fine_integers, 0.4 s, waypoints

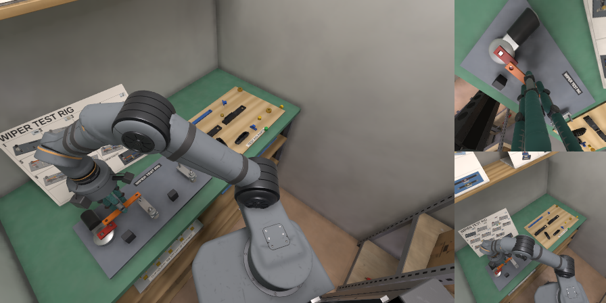R 386 383 86, -1 -1 -100, 87 50 -2, 27. Camera 10 143 731, 57 -21 -79, -35 -94 0
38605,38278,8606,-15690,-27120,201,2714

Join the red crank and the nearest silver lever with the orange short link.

38304,38191,7459,-15668,-27101,220,0
